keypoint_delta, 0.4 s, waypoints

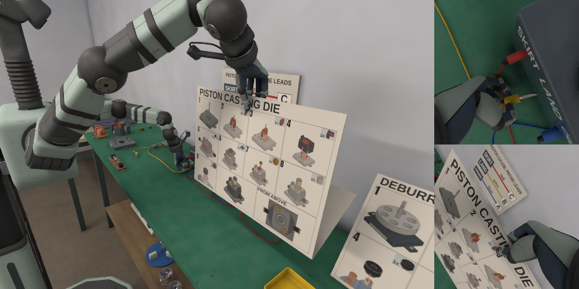R 75 123 542, 5 100 5, 62 -7 78, 0, tips 13 32 104, 18 43 106, 4 40 103, -10 39 101. L -121 542 1023, 77 57 -30, 47 -82 -34, 2, tips 13 -28 90, 21 -47 92, 6 -38 52, -9 -37 46. Base. Camera 570, 0 38 93, 100 0 0

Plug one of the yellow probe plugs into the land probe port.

R500500500500500501500500501t503540473i496477488m501487491r501498499 L508498506498504501502496499t503490495i496509494m500501501r500500500 B500501500
